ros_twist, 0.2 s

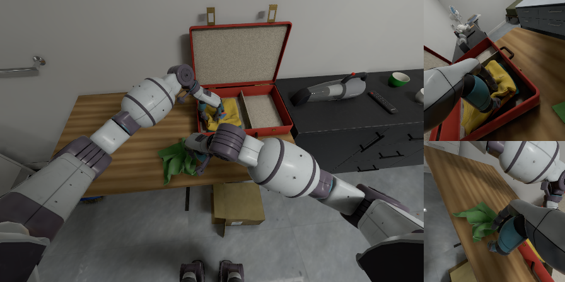R 442 51 109, -1 0 -100, 75 66 -1, 33, tips 21 31 153, 30 85 154, 5 85 154. L 697 8 65, -1 0 -100, -4 100 0, 25, tips 21 -35 153, 30 -81 155, 6 -80 154. Base. Head 0 56. Camera 111 0 728, 56 0 -83, 0 -100 0

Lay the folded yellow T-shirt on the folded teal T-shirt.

right_twist: {linear: {x: 0.000, y: 0.000, z: 0.000}, angular: {x: 0.00, y: 0.00, z: 0.00}}
right_gripper: {position: 0.033}
right_thumb: {thumb_x: 0.000, thumb_y: 0.000, thumb_z: 0.000}
right_index: {index_x: 0.000, index_y: 0.000, index_z: 0.000}
right_middle: {middle_x: 0.000, middle_y: 0.000, middle_z: 0.000}
left_twist: {linear: {x: 0.000, y: -0.003, z: 0.011}, angular: {x: 0.00, y: 0.00, z: 0.00}}
left_gripper: {position: 0.025}
left_thumb: {thumb_x: 0.000, thumb_y: 0.000, thumb_z: 0.000}
left_index: {index_x: 0.000, index_y: 0.000, index_z: 0.000}
left_middle: {middle_x: 0.000, middle_y: 0.000, middle_z: 0.000}
cmd_vel: {linear: {x: 0.000, y: 0.000}, angular: {z: 0.00}}
head: {pan: 0.00, tilt: 0.00}
